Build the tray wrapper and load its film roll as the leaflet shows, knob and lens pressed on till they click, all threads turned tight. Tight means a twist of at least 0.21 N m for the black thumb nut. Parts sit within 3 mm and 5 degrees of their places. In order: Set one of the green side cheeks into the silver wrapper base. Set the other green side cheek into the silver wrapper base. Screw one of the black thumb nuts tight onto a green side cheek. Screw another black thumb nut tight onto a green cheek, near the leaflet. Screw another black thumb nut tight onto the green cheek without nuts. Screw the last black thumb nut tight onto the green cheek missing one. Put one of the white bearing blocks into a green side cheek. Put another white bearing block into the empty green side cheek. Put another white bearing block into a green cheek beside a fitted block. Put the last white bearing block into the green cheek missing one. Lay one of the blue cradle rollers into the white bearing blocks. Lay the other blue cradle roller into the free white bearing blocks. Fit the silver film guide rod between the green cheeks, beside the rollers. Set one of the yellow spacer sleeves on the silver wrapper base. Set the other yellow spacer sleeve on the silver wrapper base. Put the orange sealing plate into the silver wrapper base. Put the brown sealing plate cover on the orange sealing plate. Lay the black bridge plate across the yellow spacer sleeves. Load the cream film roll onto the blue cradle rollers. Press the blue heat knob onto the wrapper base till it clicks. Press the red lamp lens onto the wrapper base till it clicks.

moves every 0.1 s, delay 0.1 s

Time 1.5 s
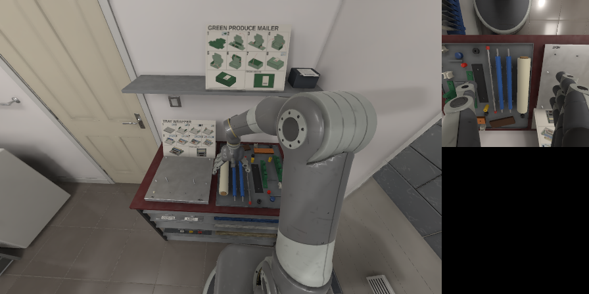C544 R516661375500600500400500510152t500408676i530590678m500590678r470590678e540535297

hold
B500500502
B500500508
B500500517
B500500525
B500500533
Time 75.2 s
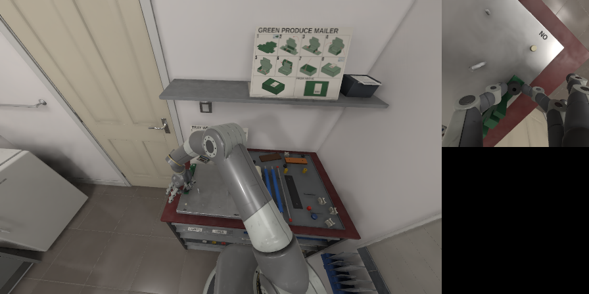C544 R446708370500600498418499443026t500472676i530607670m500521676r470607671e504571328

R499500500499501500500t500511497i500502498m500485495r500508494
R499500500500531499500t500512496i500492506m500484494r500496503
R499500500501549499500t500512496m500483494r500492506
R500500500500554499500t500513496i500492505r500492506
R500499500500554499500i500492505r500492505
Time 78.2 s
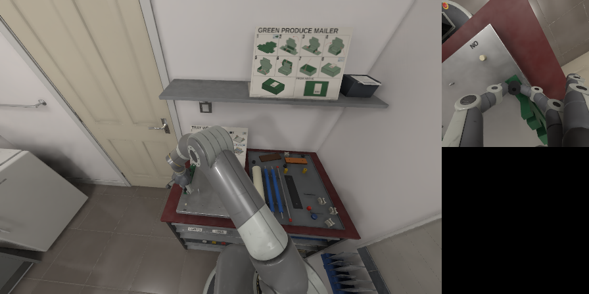C544 R446708370500600498431502572020t500475675i530607671m500518676r470606671e494569320

R499500499500511500500t500498500m500501500
R499500499t500498500m500501500
Ri500506496
R500500499500500500500i500504498
R501500500i500506496
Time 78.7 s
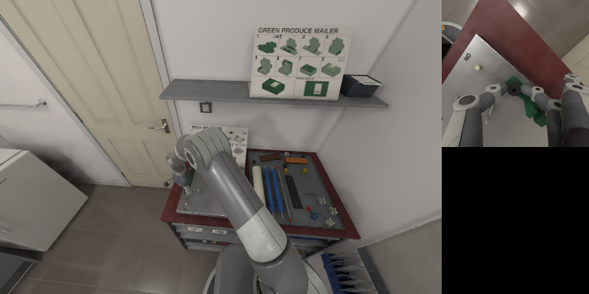C544 R446708370500600498443502582025t500472675i530605672m500521677r470603674e493569319

Rt500502500i500503498
R501500500500487500500
R501500500500465500500
R500500500499451501500m500499499
R500499499499447501500
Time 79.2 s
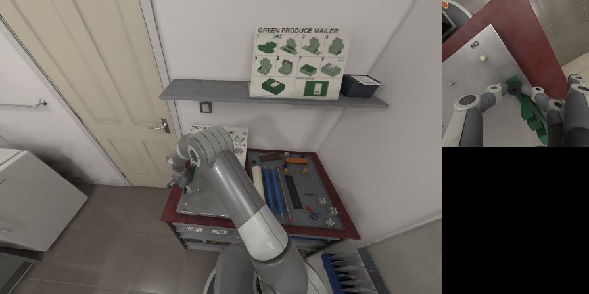C544 R446708370500600498418502558025t500473675i530609669m500521677r470603674e495569320

R500499499500447501500
R499500499500447502500e512502509
R500500500500446502500
R500500500500446501500t500502499
R500500500500457501500t500504499i500515488m500497500r500521484
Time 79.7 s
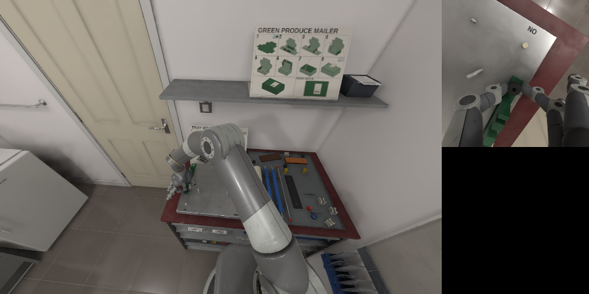C544 R446708370500600498409499458025t500473676i530609670m500521676r470603674e502571327

R500500500500475501500t500509497i500511491m500490497r500518487
R499500499500501500500t500513496i500504497m500483494r500510493
R499500500500531499500i500493505r500499501
R499500500500549499500t500513496r500495503
R500500500500554499500i500492506r500495503
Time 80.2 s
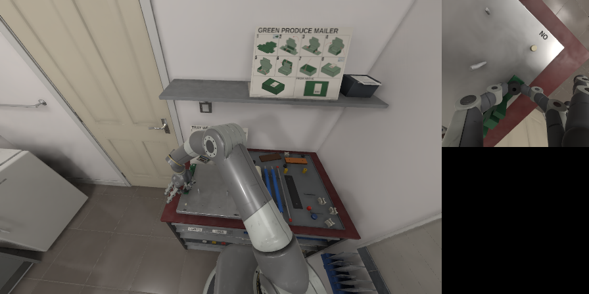C544 R446708370500600498409499458021t500475675i530615665m500519676r470614666e504571328

R500499500500554499500i500492505r500496502
R500500500500554499500i500493505r500492505
R500500500500554499500i500496502r500492505
R500499500500553498500i500497502r500492504
R500499499500543499500t500506498i500501499m500492497r500499500
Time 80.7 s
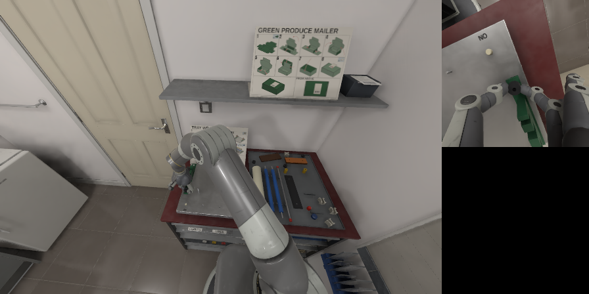C544 R446708370500600498419501558020t500475675i530605672m500519676r470603673e496570322

R500500499500525500500t500499500m500499500r500506497
R499500499500499500500t500498500m500501500
R499500499500469500500m500501500
R500500499500451501500
R501500500500446501500
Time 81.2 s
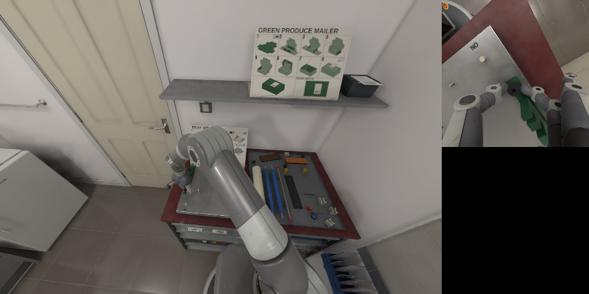C544 R446708370500600498419501558025t500472675i530603674m500521677r470608670e495569320

R501500501500446501500
R500500500500447501500
R501500500500447501500r500500499
R501499500500447501500
R500499499499457501500t500504499i500521484m500497500r500516488
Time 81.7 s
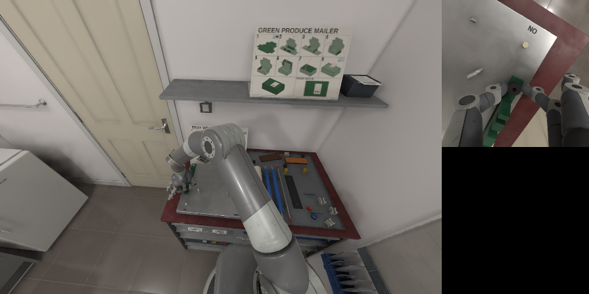C544 R446708370500600498409500459026t500472675i530603674m500521676r470607670e503571327

R500500499499474501500t500509498i500517487m500489497r500510493
R500501499500501500500t500513496i500510493m500483494r500498501
R499500500500531499500i500499500r500492506
R499500500500549499500t500512496i500497502m500483494r500492505
R499500500500554499500i500496503r500492505e483495486
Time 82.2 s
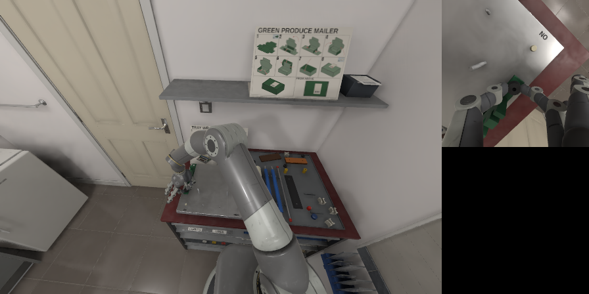C544 R446708370500600497409499458021t500475675i530613667m500518676r470611668e505572329

R500500500500554499500i500492505r500492505
R500500500500553498500i500494504r500492505
R500500500500554498500
R500500500500554499500i500496502r500496502
R500500499500543499500t500506498i500498501m500492497r500499500
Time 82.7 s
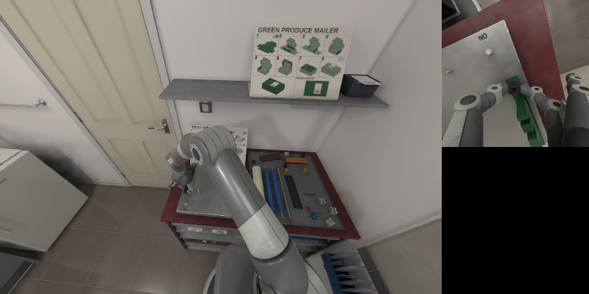C544 R446708370500600497419502558020t500474675i530606671m500518676r470600674e496570322

R500500499500525499500t500501500i500501499m500499500r500503499
R500500499500499500500t500498500m500501500
R499500499500469501500i500502499m500501500r500502499
R500500499500451501500
R500500499500446501500
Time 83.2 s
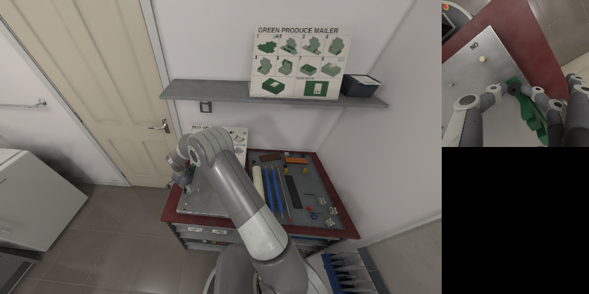C544 R446708370500600497419501558025t500472675i530606671m500521677r470602673e495569320

R500500500500446501500
R501500500500447501500
R501500500500447501500
R501500500500447502500
R500500500500457501500t500504499i500517487m500496499r500520485
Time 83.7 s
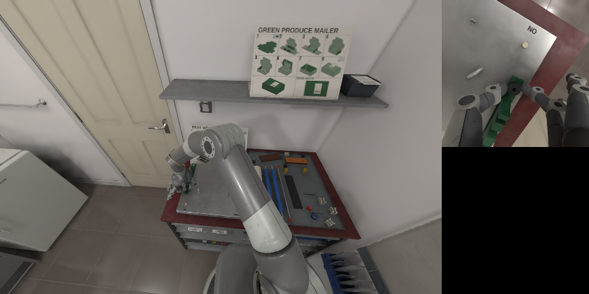C544 R446708370500600498409499459026t500472675i530606671m500521677r470603673e503571327

R500500500500474500500t500509498i500510492m500489497r500514490
R500500499500501500500t500512496i500501499m500482494r500503498
R500500499500531500500i500492505m500484494r500492505
R500500499500549499500t500512497i500492505m500483494
R500500500500554499500i500492505r500492505
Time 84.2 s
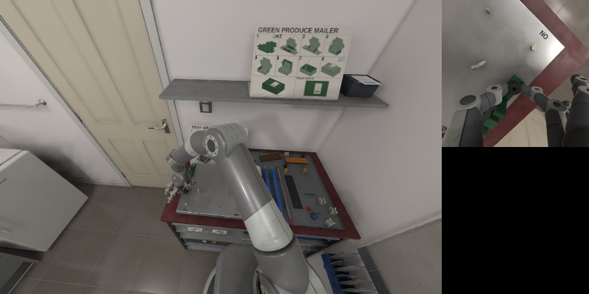C544 R446708370500600498409499458020t500475675i530611667m500518676r470610668e505571328

R500499499500555499500i500492505r500492505
R500500499499554499500t500512496i500492505r500492504
R500500499499554499500i500491504r500491504
R500500499500554498500t500511496i500493503m500484494r500493503e481498485
R500500499500544499500t500505498i500499501m500492497r500499501
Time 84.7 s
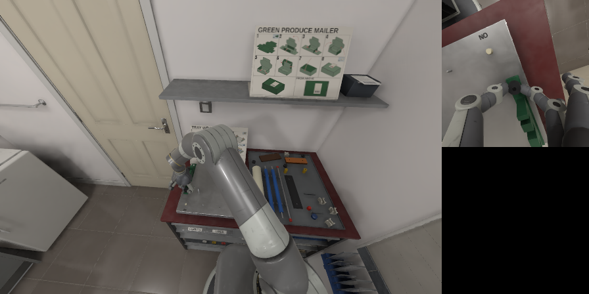C544 R446708370500600497418501557020t500475675i530598674m500519677r470598674e497570322

R499500499500526499500t500499500i500505498m500499500r500505498
R499500499500512500500t500498500m500501500
R499500499500504500500t500498500m500502500
hold
hold
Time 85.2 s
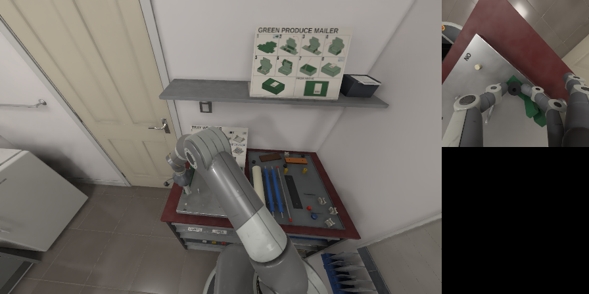C544 R446708370500600498443502582025t500473675i530601673m500521677r470601673e493569319

Rt500501500
R501499500500490500500
R500500500500473501500
R500500500500461501500
R501500500500458501500
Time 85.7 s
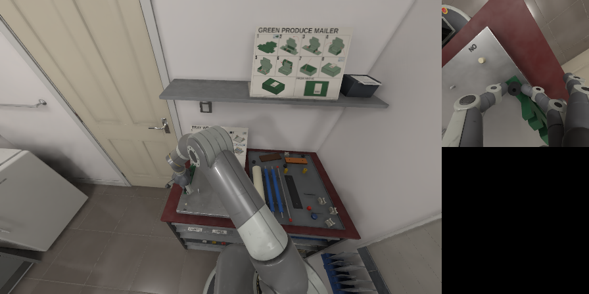C544 R446708370500600498423502564026t500473675i530602673m500522677r470601673e494569320

R500500500500458501500
R500500499500457501500
R500500499500457501500
R500500499500458501500
R500499499500465501500t500502500i500523484m500498500r500523484
